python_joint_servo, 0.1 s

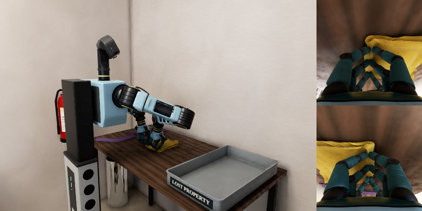R joints 64 41 -95 116 58 -64 -101, 376 -50 24, 11 26 -96, -99 0 -11, 0, tips 18 -11 129, 19 5 130, -19 5 131, -19 -5 132. L joints 64 41 -96 117 -121 63 79, 376 54 23, 10 -26 -96, 99 0 11, 0, tips 18 12 129, 19 -4 130, -19 -5 132, -19 5 132. Torso joints 738. Base. Camera -483 -1104 562, 63 75 -18, 77 -64 0
right.servo_j([1.116, 0.711, -1.665, 2.033, 1.016, -1.111, -1.754])
right.gripper.move(0.000)
right.move_thumb(0.018, -0.011, 0.129)
right.move_index(0.019, 0.005, 0.130)
right.move_middle(-0.019, 0.005, 0.131)
right.move_ring(-0.019, -0.005, 0.132)
left.servo_j([1.117, 0.723, -1.667, 2.035, -2.119, 1.105, 1.378])
left.gripper.move(0.000)
left.move_thumb(0.018, 0.012, 0.129)
left.move_index(0.019, -0.004, 0.130)
left.move_middle(-0.019, -0.005, 0.132)
left.move_ring(-0.019, 0.005, 0.132)
torso.move(0.738)
base.move(0.000, 0.000, 0.000)

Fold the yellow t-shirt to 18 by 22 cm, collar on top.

right.servo_j([1.114, 0.709, -1.665, 2.020, 1.021, -1.104, -1.764])
right.move_thumb(0.018, 0.002, 0.124)
right.move_index(0.019, -0.018, 0.116)
right.move_middle(-0.019, -0.020, 0.116)
right.move_ring(-0.019, 0.020, 0.116)
left.servo_j([1.115, 0.718, -1.667, 2.020, -2.113, 1.099, 1.370])
left.move_thumb(0.018, -0.001, 0.124)
left.move_index(0.019, 0.017, 0.117)
left.move_middle(-0.019, 0.021, 0.116)
left.move_ring(-0.019, -0.021, 0.115)
